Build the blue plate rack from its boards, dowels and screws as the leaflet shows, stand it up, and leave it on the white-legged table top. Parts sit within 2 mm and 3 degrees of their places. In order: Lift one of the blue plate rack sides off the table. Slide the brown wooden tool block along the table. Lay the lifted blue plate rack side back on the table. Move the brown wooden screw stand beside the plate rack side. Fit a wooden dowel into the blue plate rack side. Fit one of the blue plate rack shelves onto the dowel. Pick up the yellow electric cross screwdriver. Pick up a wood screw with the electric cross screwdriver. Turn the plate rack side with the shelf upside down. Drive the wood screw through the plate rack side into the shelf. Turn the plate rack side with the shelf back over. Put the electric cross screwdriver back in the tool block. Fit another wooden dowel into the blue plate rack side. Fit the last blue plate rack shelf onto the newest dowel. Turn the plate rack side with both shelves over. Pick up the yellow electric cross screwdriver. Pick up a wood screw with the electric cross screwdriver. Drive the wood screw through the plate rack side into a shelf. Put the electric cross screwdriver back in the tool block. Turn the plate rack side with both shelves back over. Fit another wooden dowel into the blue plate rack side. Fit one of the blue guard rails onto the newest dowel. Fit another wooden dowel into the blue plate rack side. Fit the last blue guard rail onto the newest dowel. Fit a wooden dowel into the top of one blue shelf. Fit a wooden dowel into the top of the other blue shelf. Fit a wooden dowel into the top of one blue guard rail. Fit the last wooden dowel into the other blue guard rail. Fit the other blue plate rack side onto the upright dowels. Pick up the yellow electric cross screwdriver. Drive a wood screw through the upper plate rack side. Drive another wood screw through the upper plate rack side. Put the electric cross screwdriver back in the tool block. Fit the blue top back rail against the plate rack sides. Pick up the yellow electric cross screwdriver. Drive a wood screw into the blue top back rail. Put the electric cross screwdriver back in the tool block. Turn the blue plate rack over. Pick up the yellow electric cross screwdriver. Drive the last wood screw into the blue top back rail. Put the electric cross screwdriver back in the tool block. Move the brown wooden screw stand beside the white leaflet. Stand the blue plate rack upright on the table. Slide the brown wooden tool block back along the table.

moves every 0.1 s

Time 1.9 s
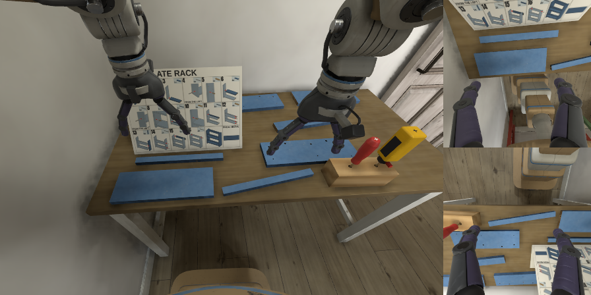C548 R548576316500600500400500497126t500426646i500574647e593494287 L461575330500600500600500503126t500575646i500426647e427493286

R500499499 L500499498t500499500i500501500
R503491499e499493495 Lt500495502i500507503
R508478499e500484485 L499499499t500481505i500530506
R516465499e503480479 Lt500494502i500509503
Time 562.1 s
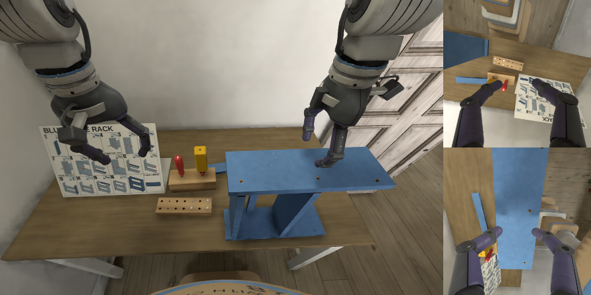C548 R548568310503600501505500400051t500466646i500534646e594493287 L453569306501600500404501472052t500534646i500466647e405495282

B508472493
R506500500500500500500 B511460490
R508501500 B513451488
B514448487
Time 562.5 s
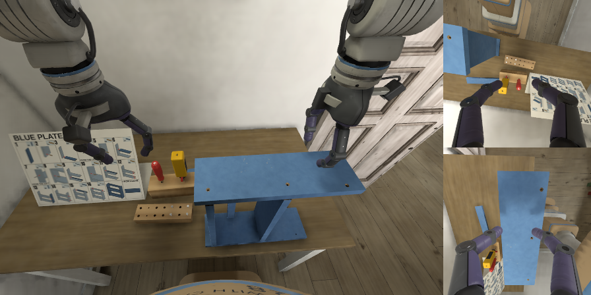C548 R549569311504600501505500400051t500466646i500534646e591494286 L454569306500600500404500472052t500534646i500466647e403495281

B514450488
B512456489
L496499497500500500500 B509468492
B505483496
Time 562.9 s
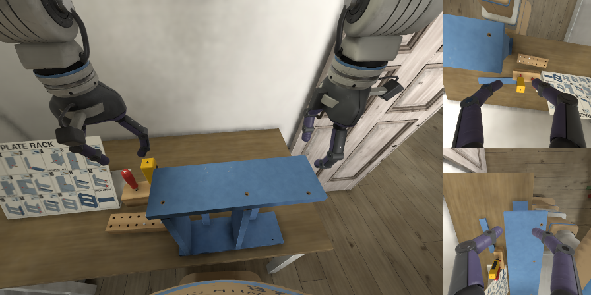C548 R547568310503600501505501400051t500466646i500534646e590493286 L452568306500600500404500472052t500534646i500466647e402495281

hold
hold
hold
hold
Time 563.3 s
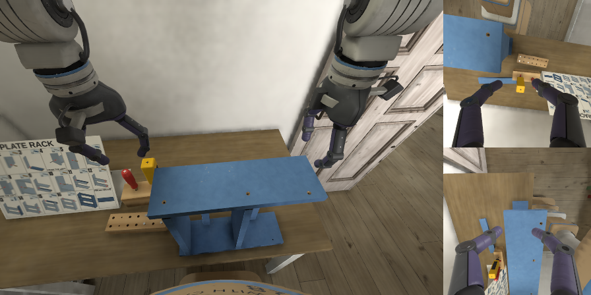C548 R548568310504600501505501400051t500466646i500534646e594493287 L453569306500600500404500472052t500534646i500466647e406495282

hold
hold
hold
L499499498
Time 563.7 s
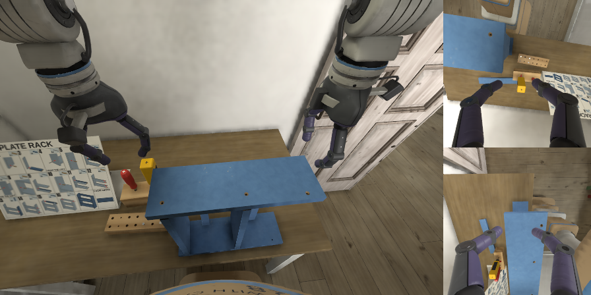C548 R548568310504600501505500400051t500466646i500534646e593493287 L453569306500600500404500472052t500534646i500466647e405495282

hold
hold
R497498499500508500500e496495498 L506490499e508491496
R493496499501520501500e491488493 L515479499e518479490
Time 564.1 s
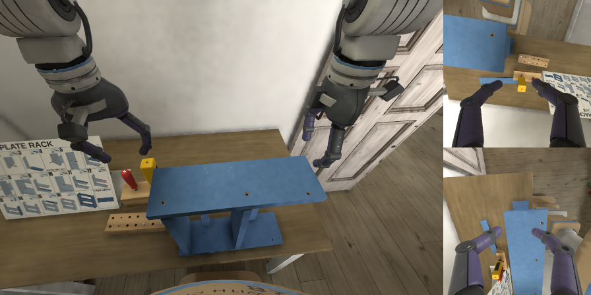C548 R547568310504600500500500400051t500466646i500534646e593492287 L454567306500600500404500472052t500534646i500466647e406494281

R495489499501531501500e491481485 L528477498e531474488
R500480500501539501500e492476478 L540483498e541476490
R500478501501542502500e493480480 L543503499e540488499
R496482501501543502500e491486486 L538525500e532505512
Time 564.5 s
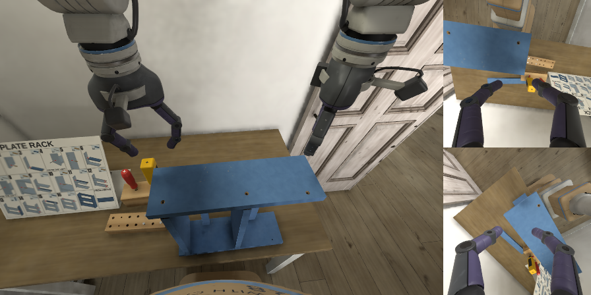C548 R545561311502600500442501419051t500466646i500534646e589483279 L471564307499600500404499472052t500534646i500466647e421484278

R482496501501541502500e485496500 L528536501
R466512500500537501500e478507515 L519534500
R458524499500530501500e473514524 L509522499
R456529498500523501500 L502509498
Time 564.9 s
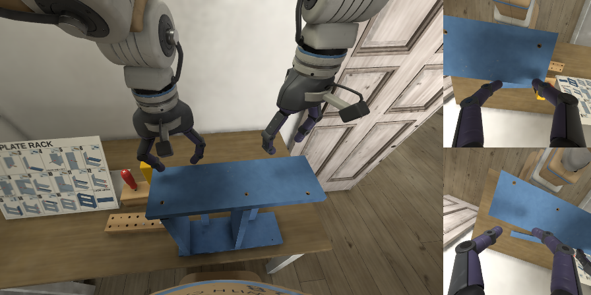C548 R532567312501600500409501458051t500466646i500534646e580485282 L478576307500600500404499472052t500534646i500466647e429490284

R462527496500516501500
R469524496501512501500
R481515498501507501500
hold
